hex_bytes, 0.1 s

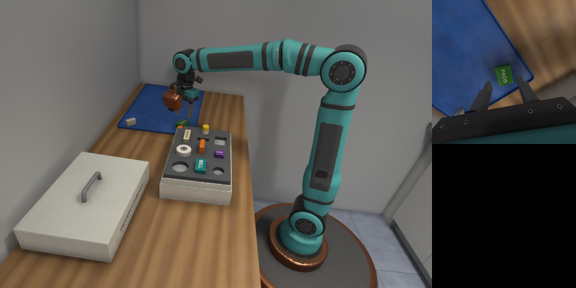R -75 549 1030, 0 100 0, 89 0 -45, 52. Base. Camera 1442, 7 55 83, 99 -12 0

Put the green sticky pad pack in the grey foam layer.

8018018507FE80081C870800800800
